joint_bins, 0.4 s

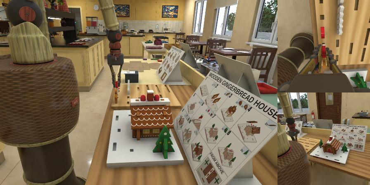R joints -44 12 47 105 1 14 -56, 331 294 111, 1 1 -100, 99 16 1, 11. Torso joints 350. Base. Camera 594 -718 445, -12 93 -35, 99 13 1

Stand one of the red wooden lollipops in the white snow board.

147 92 112 151 128 155 109 0 128 128 128 128
